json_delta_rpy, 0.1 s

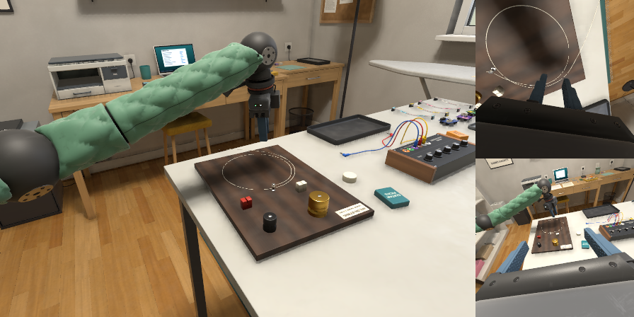R 739 -356 331, 58 75 -31, 80 -60 5, 110. L 1037 47 106, 17 -3 -99, 96 24 16, 31. Camera 392 -188 381, 80 39 -46, 43 -90 -3

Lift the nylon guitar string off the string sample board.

{"left": {"position": {"x": 5.1, "y": 10.2, "z": -8.4}, "rotation": {"roll": 0.3, "pitch": 1.7, "yaw": 3.0}, "grip": 0.20}}
